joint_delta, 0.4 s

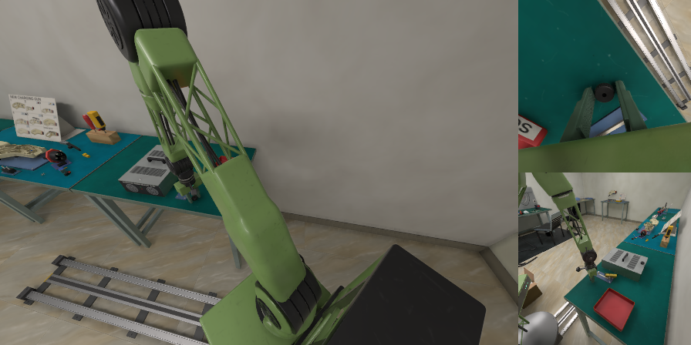R joints -4 35 132 -1 13 -6, 643 42 3, 0 0 -100, -18 98 0, 36. Torso joints 566. Camera 5 142 693, 57 -47 -67, -63 -78 0

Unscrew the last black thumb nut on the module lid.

R500494499500507519504
